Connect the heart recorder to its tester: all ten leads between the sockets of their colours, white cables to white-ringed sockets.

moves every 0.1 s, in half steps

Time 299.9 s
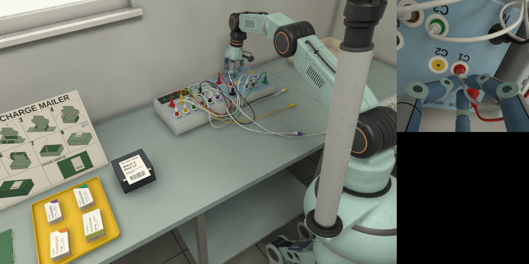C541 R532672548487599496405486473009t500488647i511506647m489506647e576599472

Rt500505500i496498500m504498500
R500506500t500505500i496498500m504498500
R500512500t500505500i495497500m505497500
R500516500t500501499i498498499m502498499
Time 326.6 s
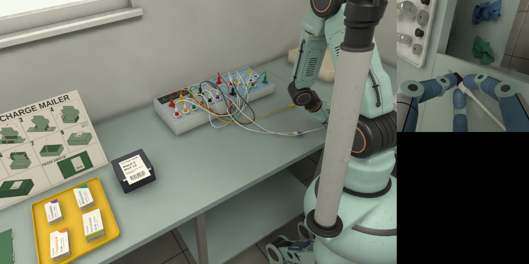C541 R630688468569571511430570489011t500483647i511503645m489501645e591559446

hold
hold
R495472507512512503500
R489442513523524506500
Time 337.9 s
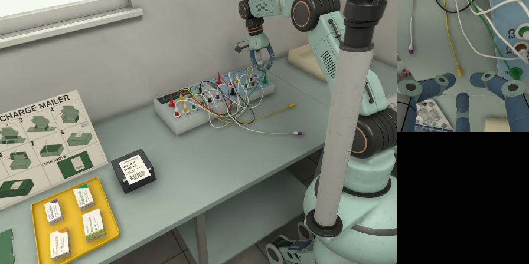C541 R564651520526594479523515596022t500481647i517510647m483509647e583571457

R516504410471448494500
R516504410472450496500
R516504412472450496500
R516506412472450496500
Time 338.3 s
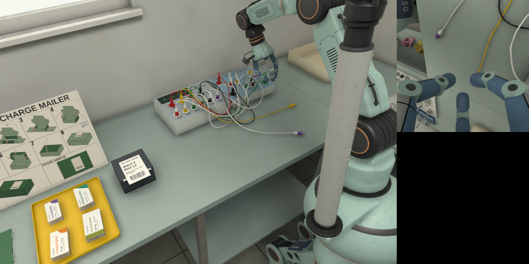C541 R569651501539588473487534593022t500481647i517510647m483509647e583562447

R516506410473450494500
R515510414473450494500
R513518419472448496500
R512530429472450496500
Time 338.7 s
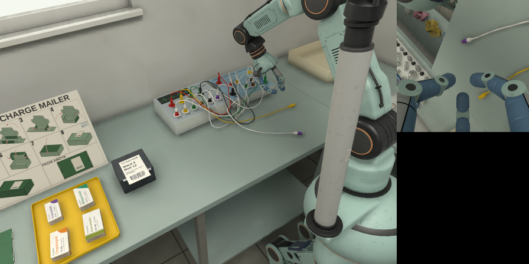C541 R573654482552581474456552573022t500481647i517510647m483509647e583557438

R510540435471450494500
R507556447474450496500
R506570457474450496500
R504584474476454496500
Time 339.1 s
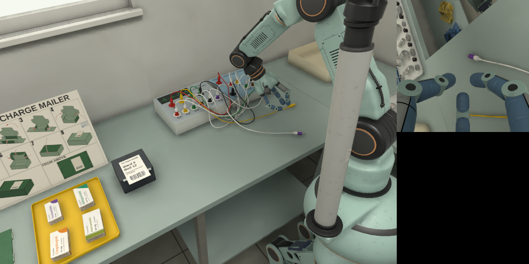C541 R575663471563575480437564545022t500481647i517510647m483509647e578558436

R501590486478458496500
R499582494482466498500
R500566498486472499500
R500538498492484501500
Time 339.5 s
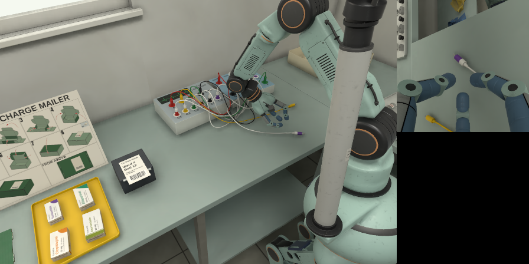C541 R576682469570570489431571512022t500481647i517510647m483509647e568567442

hold
R500500500
hold
R504502500t500501500i499500500m501500500
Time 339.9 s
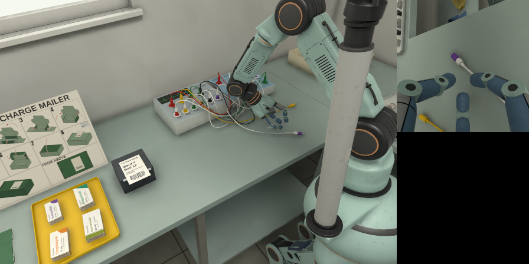C541 R576684468570571490430571510022t500481647i517510647m483509647e568567442

R522508496t500505498i494497497m506497497
R541516492500502500500t500501500i499500500m501500500
R551520491t500505498i494497497m506496497
R549522490t500507497i491494496m509494496
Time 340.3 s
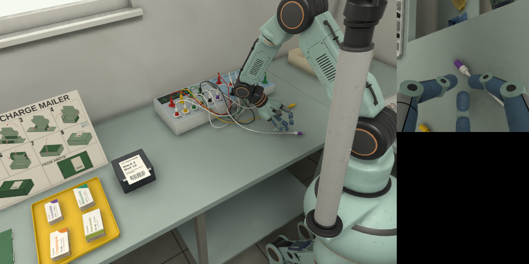C541 R583687467570571489430571510016t500483646i514508645m486508645e570567444

R545522490t500499501i501500501m498501501
R538522493
R524522496
R510522497
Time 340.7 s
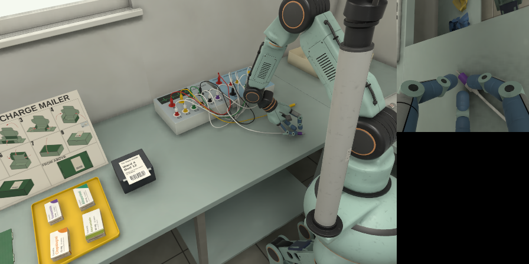C541 R591692466570571489430571510016t500483647i514508646m486508646e571568447

R504520500
R502518500
R500512500
R500506500i501502501
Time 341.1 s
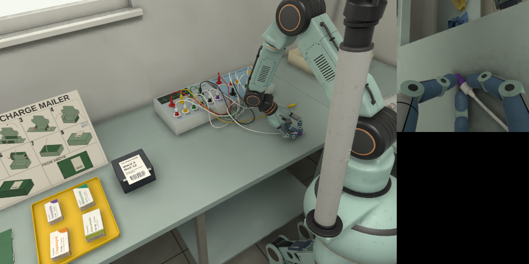C541 R591695466570570489430571510016t500483647i514505645m485506645e570571448

Ri501504502
Ri501505502m500505502
Ri490497499m511497499
Ri481493490m517494492
Ri483494490
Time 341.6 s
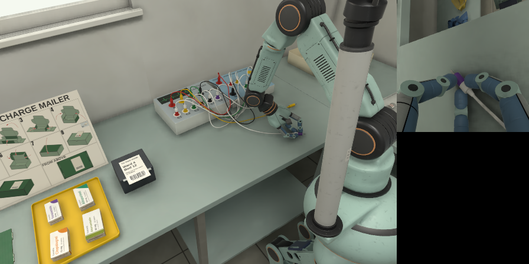C541 R592695466570571489430571510013t500483647i512504646m488504646e570571448

Ri485497491m513498493
Ri486500493m513500494
Ri488501495
Ri489502495
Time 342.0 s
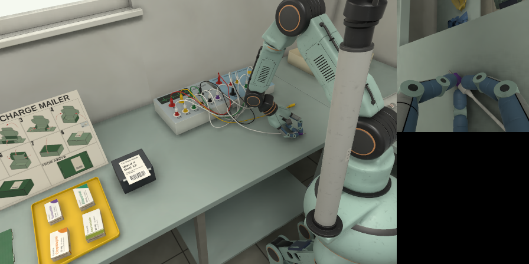C541 R592696466570571489430571510011t500483647i510501644m488503645e570571448

hold
hold
hold
R500494500
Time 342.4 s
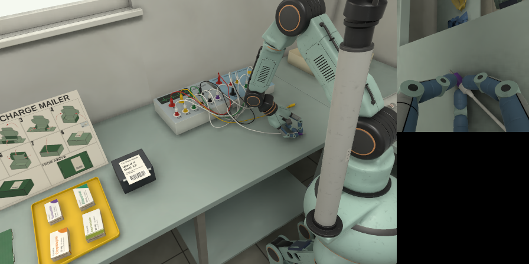C541 R592696466570571489430571510011t500483647i510502644m488503645e570571448

R498486498
R498482498
R500478498
R500472500
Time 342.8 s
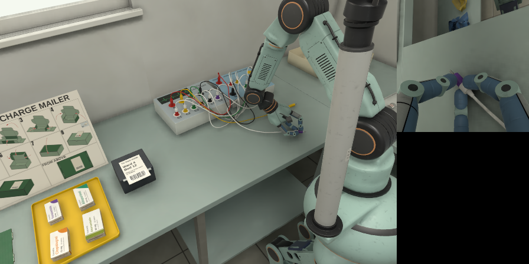C541 R591693465570571489430571510011t500483647i511502644m488504645e571568446

R500470500
R500480500
hold
R500500500
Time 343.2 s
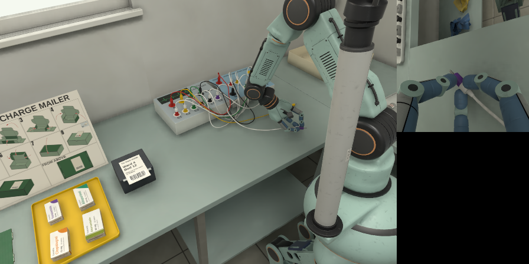C541 R591688465570571489430571510011t500483647i511502644m488504645e573565444

hold
R500494500500502502500
R499464506501500510500
R497432516502498520500
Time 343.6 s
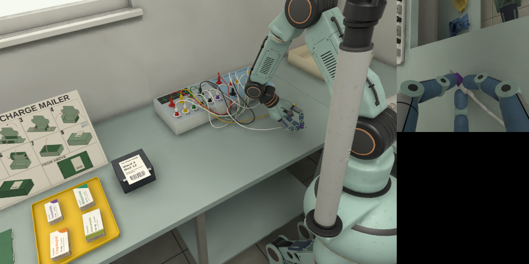C541 R591685466568573489428569511011t500483647i511502644m488504645e576562442

R496406526503500532500
R495392535503500538500
R492394551504500542500
R486402567506500546500
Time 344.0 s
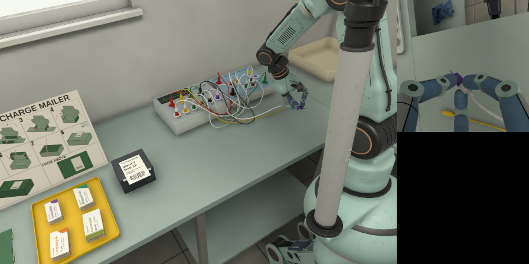C541 R589666472549587491414550511011t500483647i511502644m488504645e593547426

R481424586506498546500
R479444602504498546500
R478468612504498544500
R476486617506500542500
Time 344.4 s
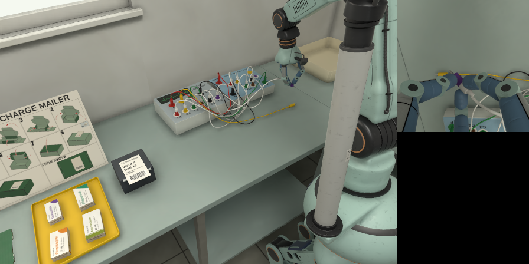C541 R583650495512599495402513512011t500483647i511502644m488504645e599546426

R474498619506500542500
R472506619505498540500
R472510621505498540500
R472510621505500540500
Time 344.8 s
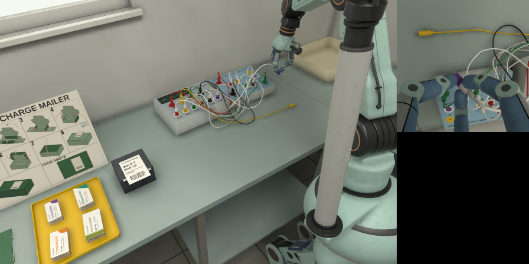C541 R577650518486599498402487511011t500483647i511502644m488504645e600555443

R474510619505500540500
R472510617505500540500
R472514617505500540500
R474522613506500542500
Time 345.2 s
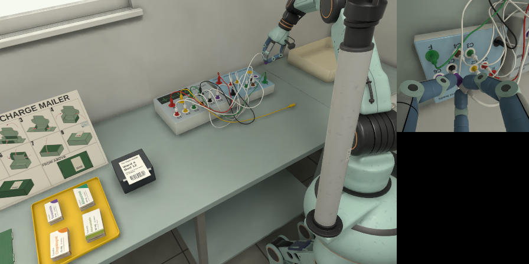C541 R570650544458591500410458510011t500483647i511502644m488504645e604571463

R479540598505500540500
R481560578505500538500
R488578545505500532500
R493584515504502524500
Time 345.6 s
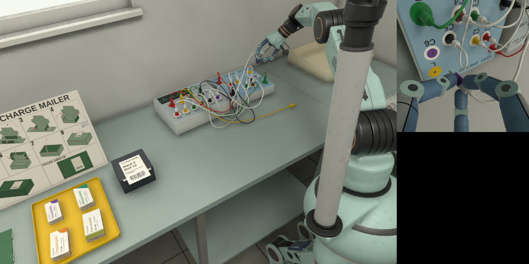C541 R565661564433574503426433507011t500483647i511502644m488504645e608593478

R498570500501502514500
R500550496
R498526498
R498510498500500500500
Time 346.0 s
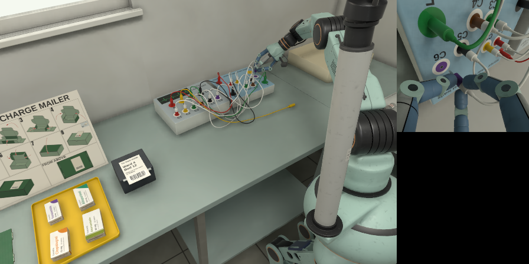C541 R565672564429570504430429507011t500483647i511502644m488504645e610598480

hold
hold
hold
R504508504500500504500
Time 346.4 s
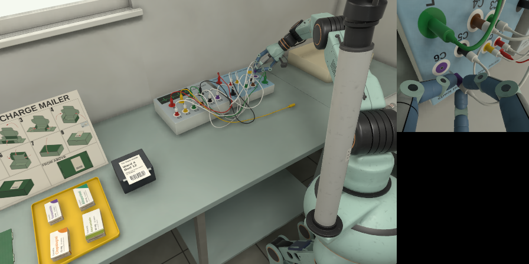C541 R565672564428570504431428507011t500483647i511502644m488504645e609598480

R509514507499500506500
R507514507499500506500
R502512502
R500510500
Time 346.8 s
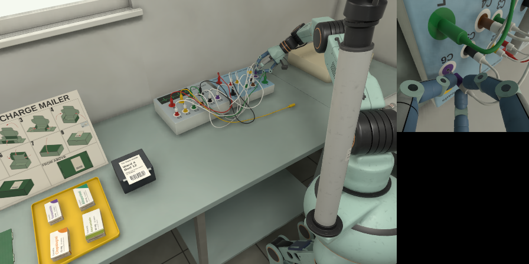C541 R566675565426567504433426507011t500483647i511502644m488504645e611602482

R500510500
hold
hold
hold
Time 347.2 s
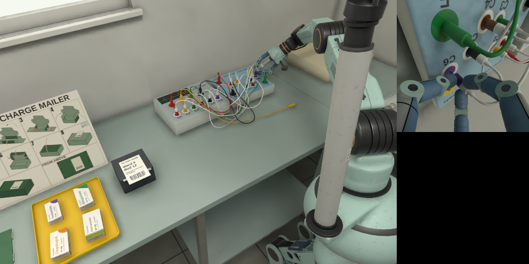C541 R566676565426567504433426507011t500483647i511502644m488504645e611603482

hold
R500506500
R500510500
R502512500
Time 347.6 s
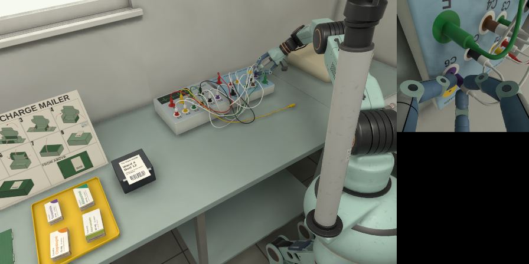C541 R566677565426567504433426507011t500483647i511504644m489505645e611603482

R502512500
R500510500
hold
hold
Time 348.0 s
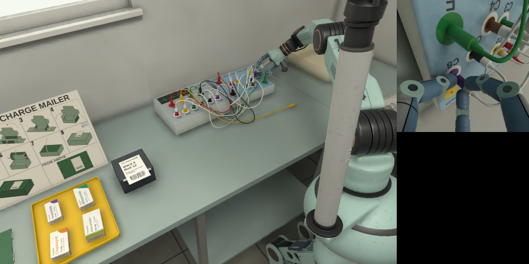C541 R566678565426567504433426507011t500483647i510505644m489506645e611604482

hold
R500498500
R498488500
R498482500
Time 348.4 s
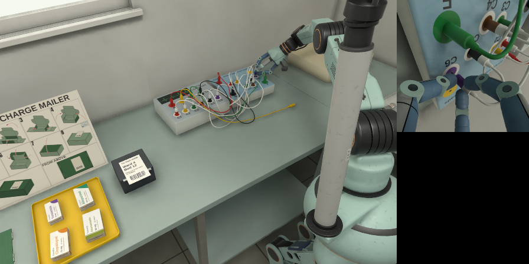C541 R566676565426567504433426507011t500483647i510504644m489505645e611603482

R498478500
R500480500
R500480500
hold
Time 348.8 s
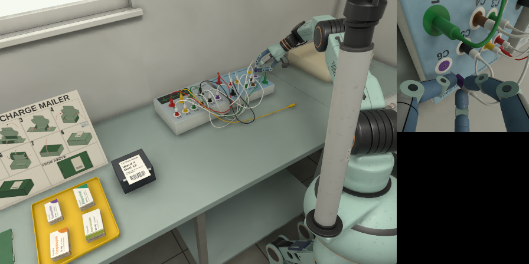C541 R566672565426567504433426507011t500483647i510504644m489505645e611601481

R500496500
hold
hold
R501468494499500494500
R507436483499500484500
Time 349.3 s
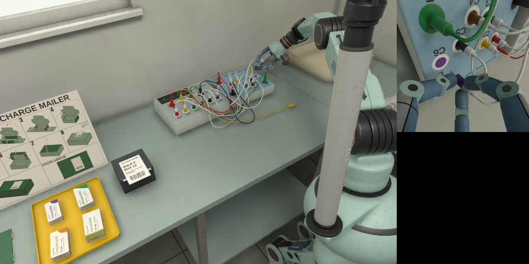C541 R567667565428569504431428508011t500483647i510504644m489505645e611599480

R518434448499498468500
R531448415498498452500
R539462396497496444500
R541474394497496442500
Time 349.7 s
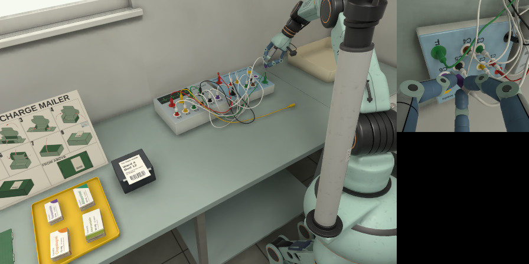C541 R574658547456590502411456507011t500482647i510504644m489504645e606575466

R541484394497496440500
R541492394495498440500
R541500394495498438500
R541506396495496438500
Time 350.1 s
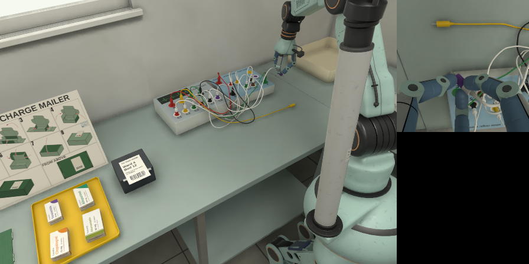C541 R585657524498600500400498506011t500482647i510504644m489504645e600558448

R539514400495496440500
R538524404497498440500
R534542411497498440500
R529558419495498442500
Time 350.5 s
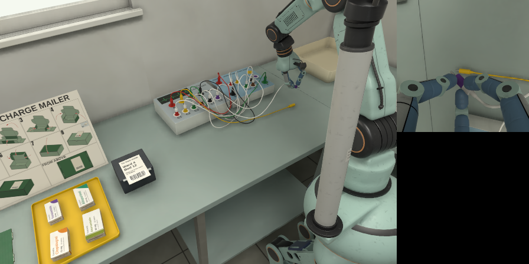C541 R594664503540592499408540504011t500482647i510504644m489504645e594553439

R521576440495498448500
R514588459498498456500
R511592469499498464500
R508586473497498470500
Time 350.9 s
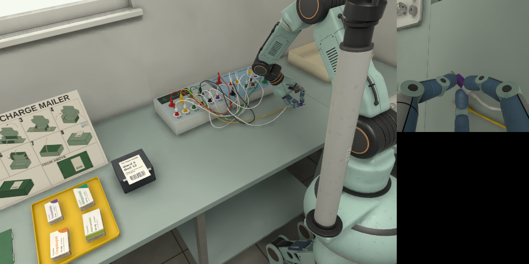C541 R598682495566575499425566502011t500482647i510504644m489504645e583563448

R505566484498498480500
R503548492
R502534498500500498500
R500528500
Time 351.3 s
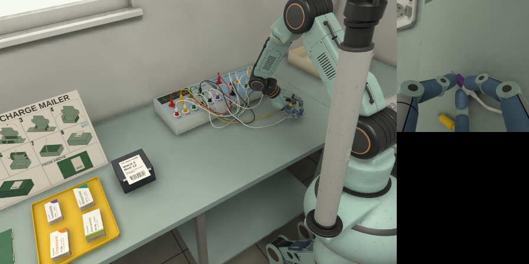C541 R599692493571570499430571501011t500482647i510504644m489504645e577572455

R500524500
R500518500
R500510500
hold
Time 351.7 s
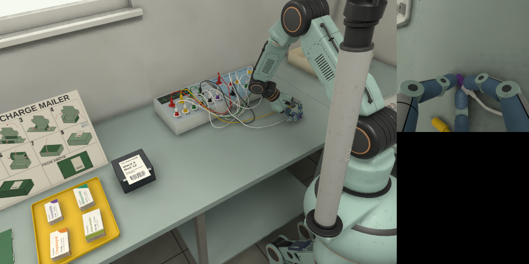C541 R599695493571570499430571501010t500482647i510503644m489504645e576575457

hold
Ri492499496m509498496
Ri497500499m503500499
Rt500499500i501501500m499501500
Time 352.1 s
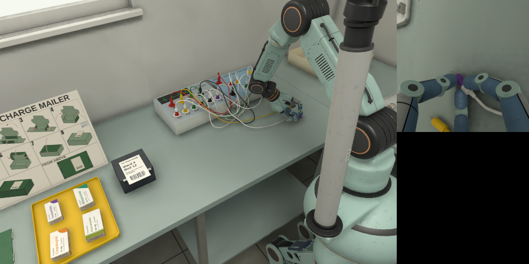C541 R599695493571571499429571501011t500482647i511503644m488504645e576575457

Rt500496500i503502500m497502500
Rt500494500i504503500m496503500
Rt500496500i507506502m493506501
Ri506506502m494506501
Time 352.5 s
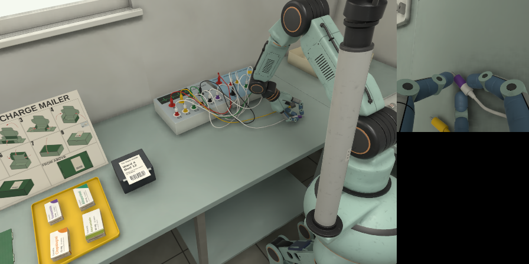C541 R599695493571571499430571501022t500477647i516507645m484507645e576575457

hold
Ri503504502m496505502
R500500500i503505502m497506502
R500496500i504505502m496506502
R496484500i504505502m496506502
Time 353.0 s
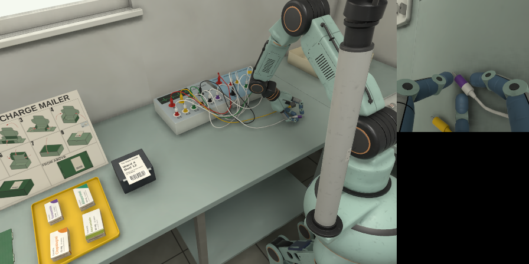C541 R599694493571571499430571501027t500477647i518510646m481510646e576575457

R488470501i503504502m497505502
R468464501i500500501m500500501
R448466501i499499500m502498500
R434472502m502497499
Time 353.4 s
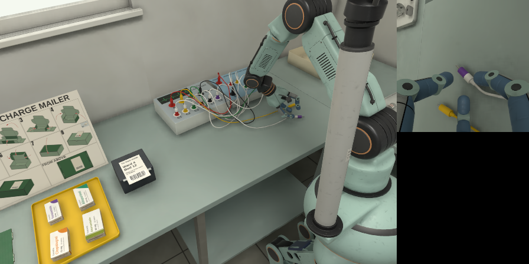C541 R592687493571571499429571501031t500477647i520512648m479513648e575571453

R434480502i499499499
R458488502
R486496501
hold
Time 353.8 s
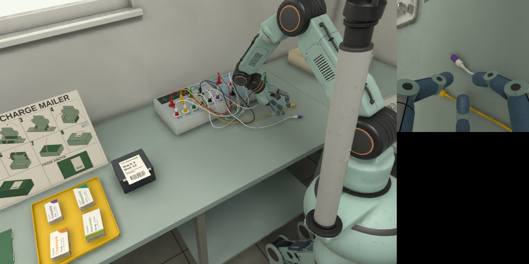C541 R583684493571570499430571501029t500477647i519512647m481511647e572572451

hold
R520510500500500502500t500505500i496497500m504498500
R542518498t500509496i490494495m510494495
R552522497500498500500t500504500i496498500m504498500
